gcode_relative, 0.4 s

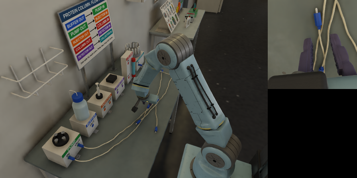R 454 -249 63, 1 -36 -93, -100 -4 1, 27. Base. Camera 192 491 821, 31 -70 -64, -92 -39 -2

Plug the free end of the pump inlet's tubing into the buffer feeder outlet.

G91 G1 X-1.7 Y-7.4 Z-8.1 A0.2 B0.0 C-2.2 S27.0
